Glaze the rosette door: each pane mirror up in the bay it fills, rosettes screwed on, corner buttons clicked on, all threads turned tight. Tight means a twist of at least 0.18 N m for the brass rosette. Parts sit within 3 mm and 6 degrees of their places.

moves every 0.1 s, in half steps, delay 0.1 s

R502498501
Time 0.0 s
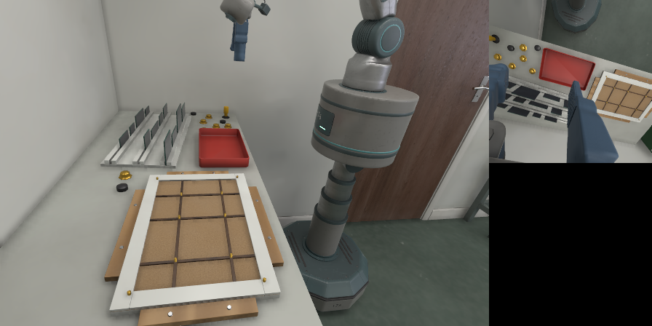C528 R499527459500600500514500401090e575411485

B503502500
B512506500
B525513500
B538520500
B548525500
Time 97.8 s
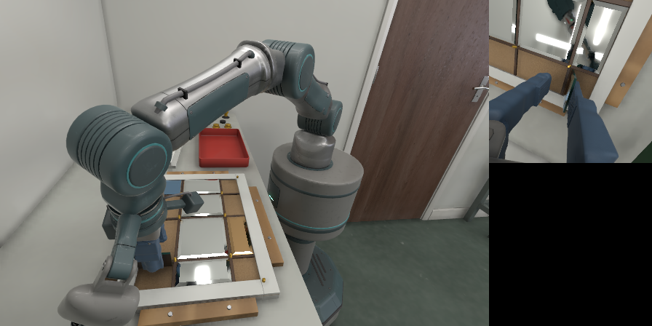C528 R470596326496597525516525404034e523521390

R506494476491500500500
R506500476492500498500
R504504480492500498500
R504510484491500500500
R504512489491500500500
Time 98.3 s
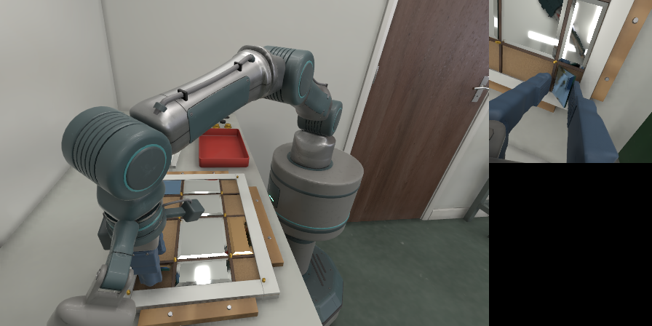C528 R471598320497598518516518403034e523523389

R504510493492500498500
R503502495494500499500
R503498495
R505494496
R503496495
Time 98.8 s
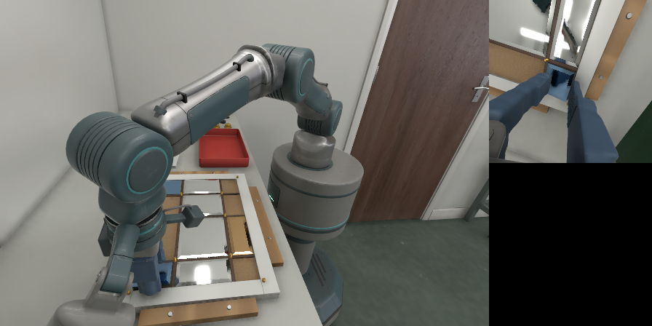C528 R471599318498599514516514402034e523522389

R503492495
hold
hold
hold
hold
R501486507
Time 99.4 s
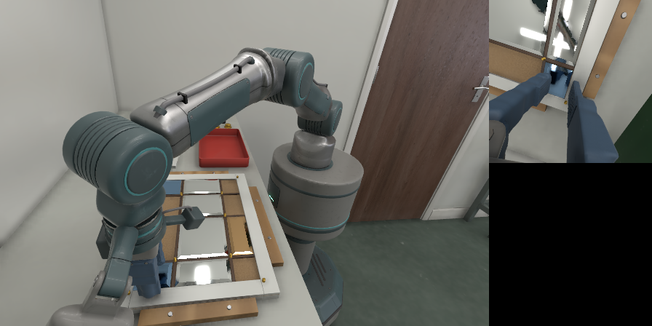C528 R471598317498599514516514402034e523524388

R498476520500498500500
R489472553498494499500
R480474587498488499497
R474474615497484501500
R471474628497480501496
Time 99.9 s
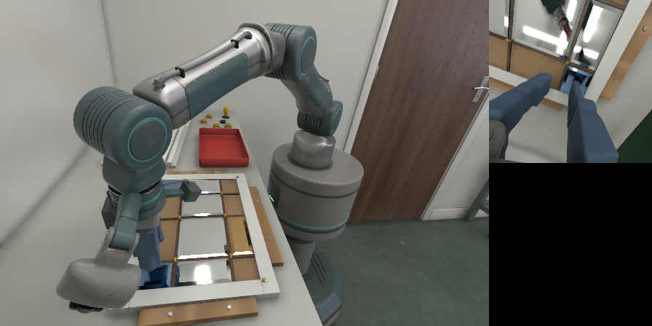C528 R468593332497599513523513404031e524507399

R470474634498480499500
R469474633500480500500
R470476631500480500500
R469476633500480500497
R468476635501478498500
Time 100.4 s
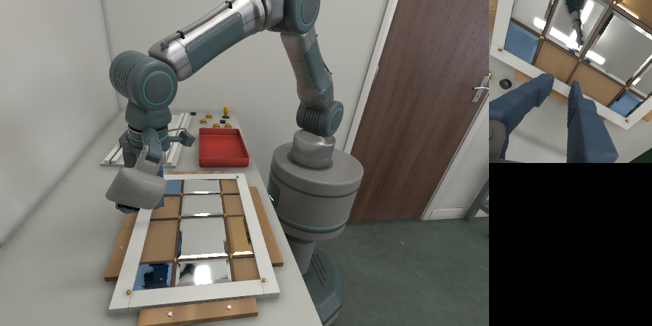C528 R460588365495599510540511409027e526488421

R469478633501476498500
R470480634499472497500
R470482634498468499500
R469482636498466499500
R469484633501464498500
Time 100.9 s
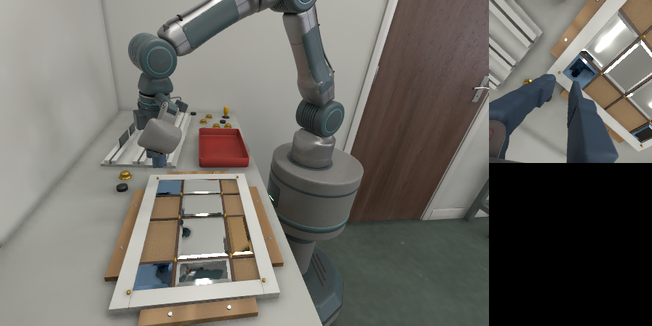C528 R453584395495600507559509420027e528479436

R469486633501464498500
R469488633499462497500
R468486635499462497500
R468486635499462497500
R469486633501462498500
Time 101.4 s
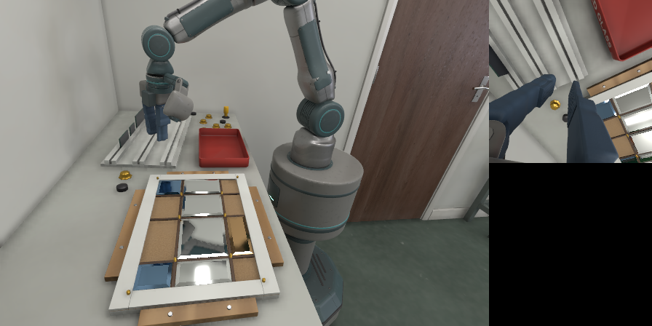C528 R444581431496600503584505446027e530474454

R469488633501462498500
R469488633501464498500
R469490633499468497500
R469492633501470498500
R469494633501472498500
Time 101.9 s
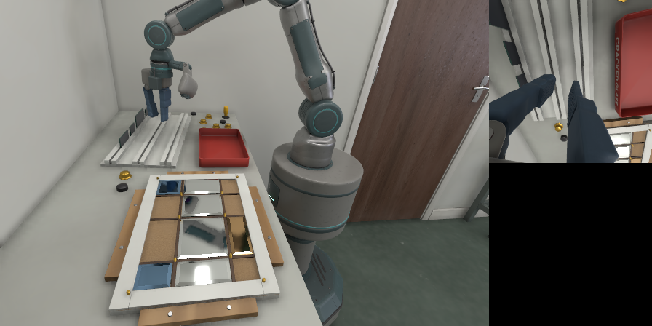C528 R437579465497600500596503473027e526475466

R469494633503474499500
R469498633503478499500
R469498633503480499500
R469500633501480498500
R469498633503480499500
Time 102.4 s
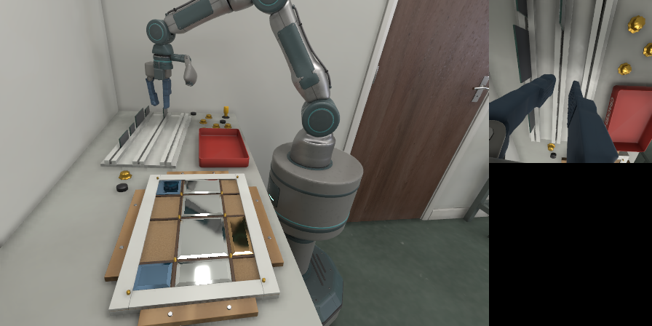C528 R429578498499600499600501493027e518481479

R470500631503480499500
R473500622503482499500
R476504603503486499500
R484514567503490499500
R493520530
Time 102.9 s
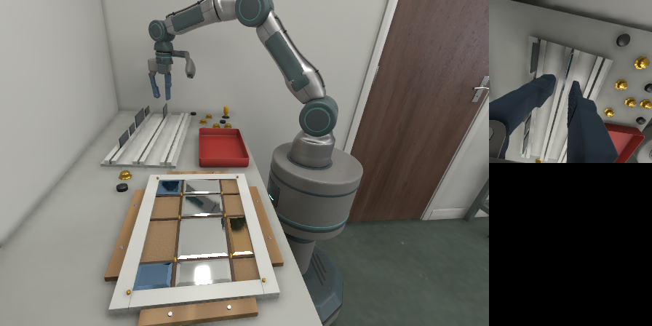C528 R423580526500600499600500507027e509491492

R499516506
hold
hold
hold
hold
hold
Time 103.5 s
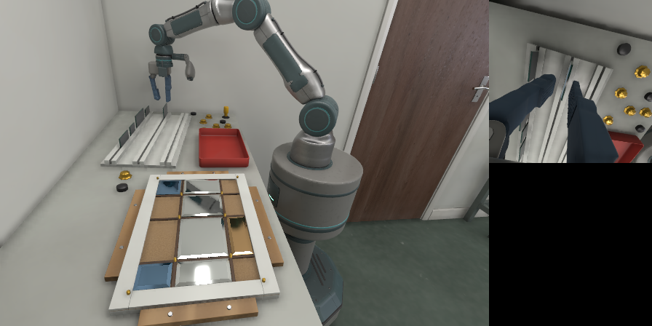C528 R422583527500600500600500508027e508492493

R501498494
hold
hold
R504496497
hold
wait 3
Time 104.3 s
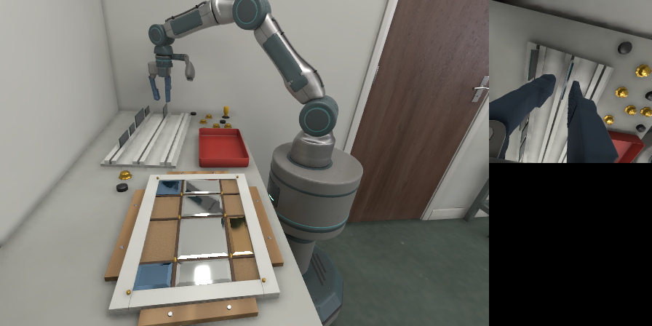C528 R422583526500600500600500507027e508492493

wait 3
R500510500500500500497
R498522499500500500494
R496538498
R496544498
R498544499
R501532498
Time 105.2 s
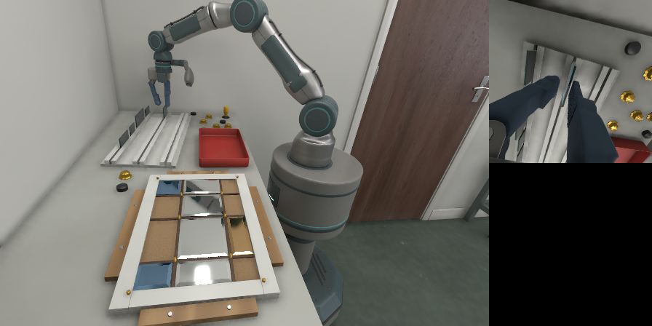C528 R421591526500600500600500507021e505495494

R501518498
R501508498500500500479
hold
hold
hold
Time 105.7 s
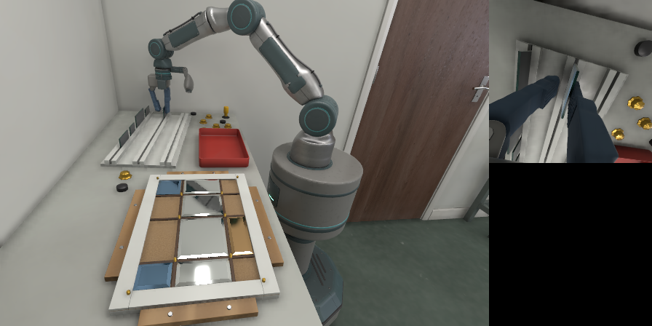C528 R421595526501600500600499508007e504496494

hold
hold
R503494499
R503484499
R504472497
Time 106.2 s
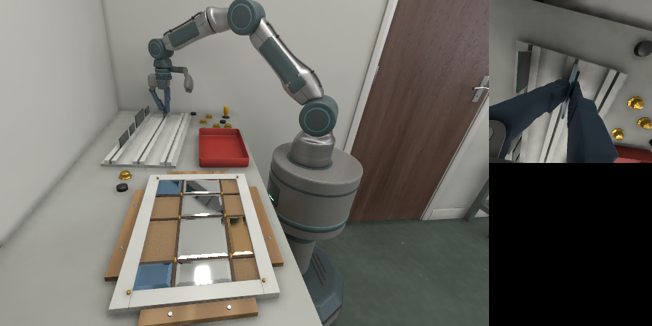C528 R421594527501600500600499508004e504496494

R504462497
R504458497
R501456498
R502456496
R505460487
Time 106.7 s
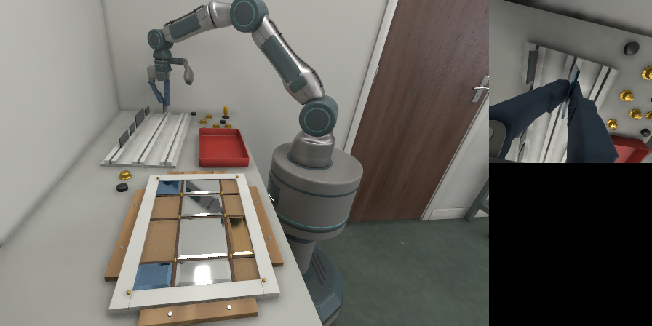C528 R421586526500600500600500507004e506494493

R510468469501500503500
R517480439
R525492409500498504500
R532500383
R536502371498498504500
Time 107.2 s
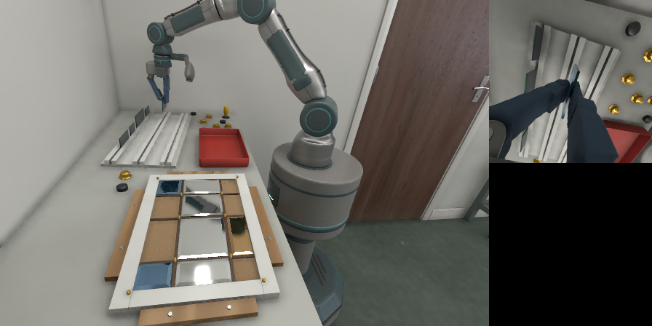C528 R425581510498600500600502508004e513485484

R537500365498498504500
R537500365497498505500
R537500365497498505500
R536502367498498508500
R534502366498498508500
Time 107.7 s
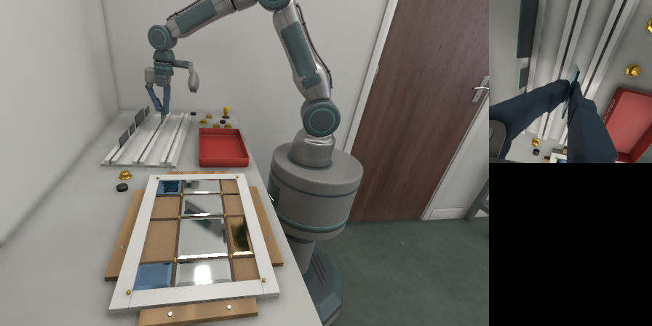C528 R433582476493600500599507509004e524477470

R534500366498496508500
R534500366496496507500
R536500367496496507500
R536502367496498507500
R536502367498498508500
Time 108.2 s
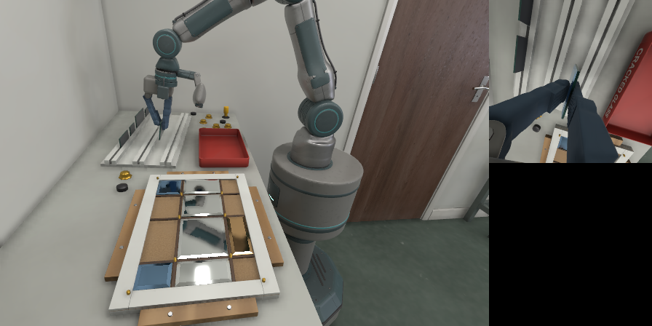C528 R441583443486599499598514512004e533473459

R534502366497496510500
R534500366497496510500
R533500368496496507500
R533500368497498505500
R533502368497498505500
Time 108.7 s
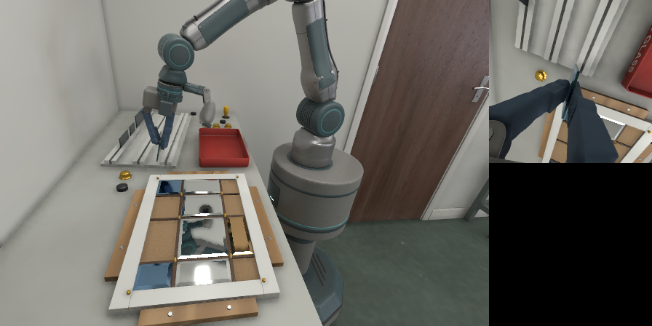C528 R449584410479598498597521514004e537472448

R536502367497498505500
R536500367
R534502371498498504500
R528506386498498504500
R523514408498498504500
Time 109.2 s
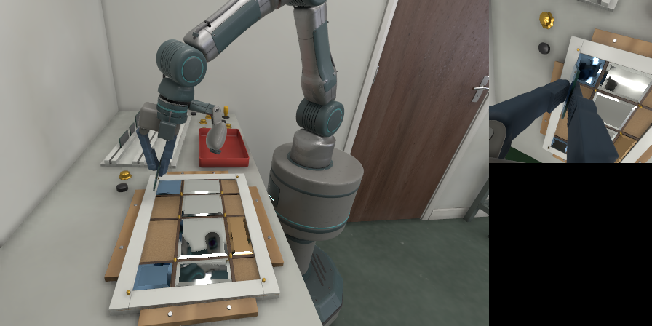C528 R457585380476597497596524515004e536475437

R514520444496498503500
R508524477
R502516496
hold
R501498503
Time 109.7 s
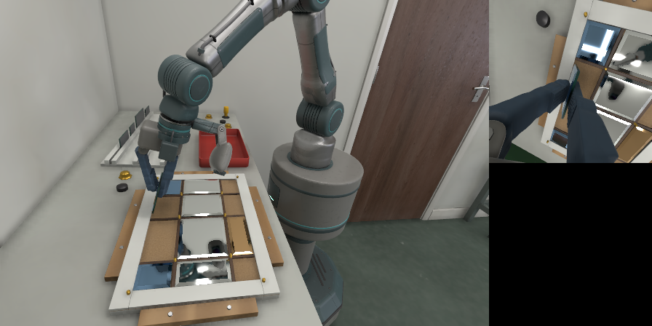C528 R459590370474597496595526515004e535479430

hold
hold
hold
hold
R502498505
hold
hold
R501496503
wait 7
R499506502494500499500
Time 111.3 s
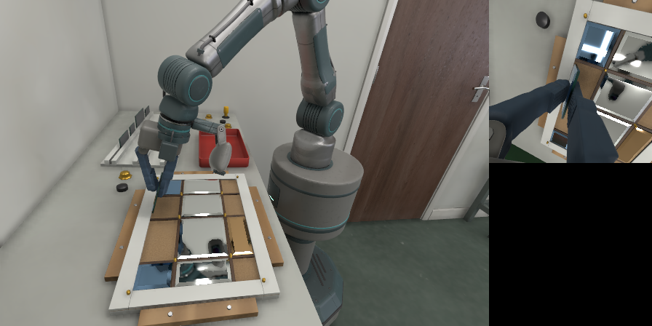C528 R459590370474597496595526515004e535479430

R499512502489500499500
R498514504
R501508503496500500500
R501504503
R501502507
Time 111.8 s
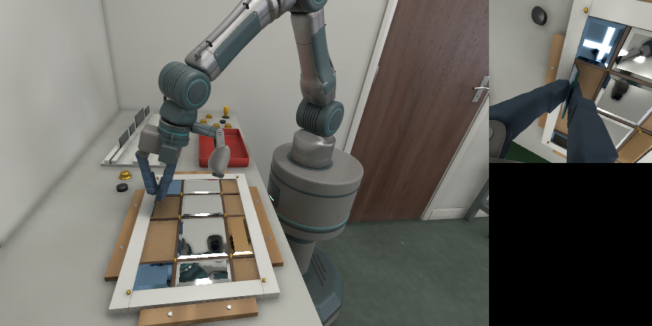C528 R459594370475596491596526514004e534479431

R500498509
R501498507
R503498504506500501500
R502502501512500502500
hold
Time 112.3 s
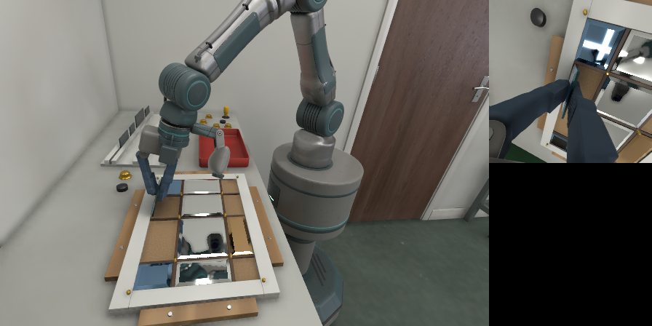C528 R459594371475597495595526515004e533480429

R502500501504500502516
R502496501
hold
hold
R504496502498500499512
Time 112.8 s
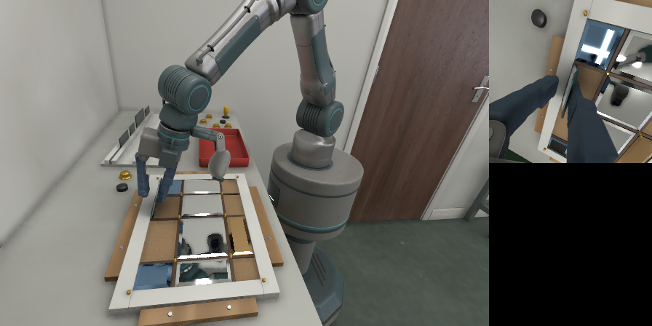C528 R459595371474596496595526515022e533480429

R510496503499500497500
R518494505
R527496505500500496500
R531498506501500494500
R530502507502500492500
